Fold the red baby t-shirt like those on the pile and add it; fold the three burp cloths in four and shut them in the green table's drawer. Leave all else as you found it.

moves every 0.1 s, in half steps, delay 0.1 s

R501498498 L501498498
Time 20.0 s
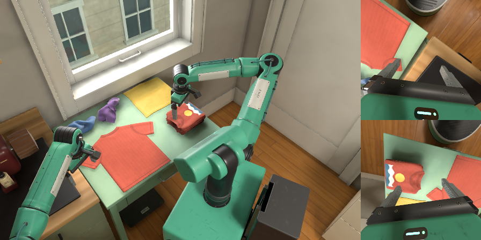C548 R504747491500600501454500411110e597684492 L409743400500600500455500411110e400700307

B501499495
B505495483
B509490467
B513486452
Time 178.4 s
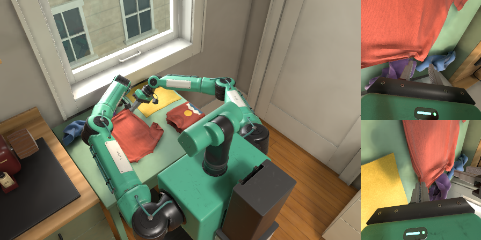C548 R435785527435570470450431448002e559735516 L405771502450585484437452439042e426703419

R500496497501500498500 L508476491509502489500
R500492497508500491500 L507480485510502488500
R500486494514502483500 L502482476507504485497
R497484492515502479500 L500484466506506484500
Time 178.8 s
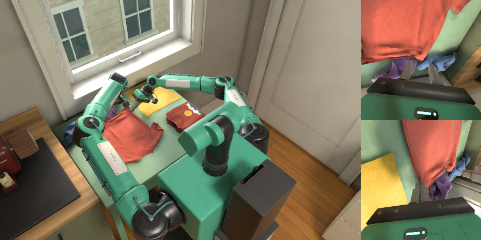C548 R435784527438574472447435445002e558733516 L407766500459591492431463437041e420699414

R495486493515502479500 L498484456506506484500
R494486495518504479500e464454496 L499484446506508481500
R495486493520504477500e461452493 L498486441504510480500
R495486490520502477500e454456492 L497486434501510480500
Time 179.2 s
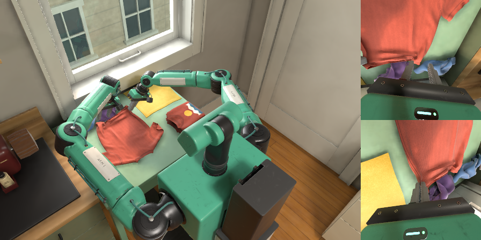C548 R434781526450585484437452440002e553723516 L407763491470595498424475440039e409695402

R494488489520502477500 L495490432501510480497e452498433
R491486489520504477500 L497492434500512482500e457498434
R488482490520504477500 L498488435500512484500
R488488487521504476500 L501496438499512486500
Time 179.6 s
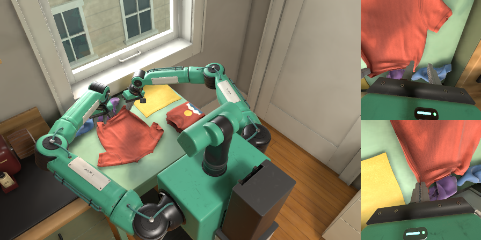C548 R432779524465594498429472436002e544713514 L406761477483599501416486447036e398693387

R485486484524504476500 L500496445499512489500
R482486482524504476500 L502498449498512490500
R482488482524504476500 L504502453498512493500
R483490483524504478500 L505508454498514493500
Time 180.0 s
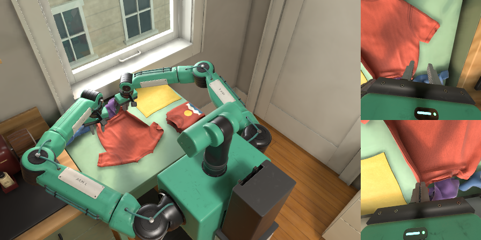C548 R429777521481597512424493435002e531706508 L406761466491600501412492454036e391694375

R483494483524504478500 L505510454498514493500
R485498484523504480500 L505514457497514495500
R485502484523502480500 L506518460498514496500
R486506485523502480500 L506520460500514494500
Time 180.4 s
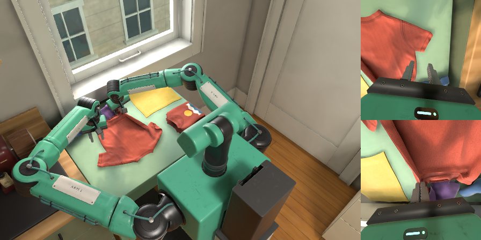C548 R424776517499595532423520439002e517702499 L407764456496600501406496465036e388696366

R486508485521504481500 L506522460500516494500
R488512487520504483500 L507524461498516496500
R488516487523502483500e442520445 L510524464497514497500e493510478
R488518487522502484500e443524440 L508514478498510499500e495504488
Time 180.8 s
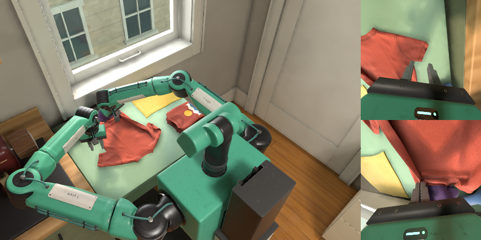C548 R421778514513588546426540445002e505704489 L408769447500600500403500476036e385700358

R488518487520502486500 L504504493e500500500
R494512492513500490500 Le500502503
hold
hold
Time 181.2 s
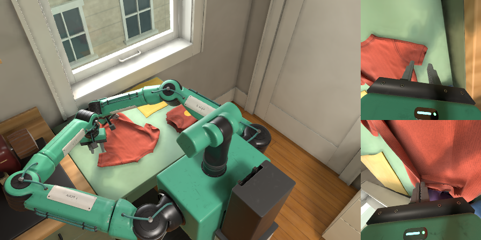C548 R418782512521580556430553451002e496708479 L408771445500600500402500479036e384700356

hold
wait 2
R503498500 L502498501
R504498501 L503498503
hold
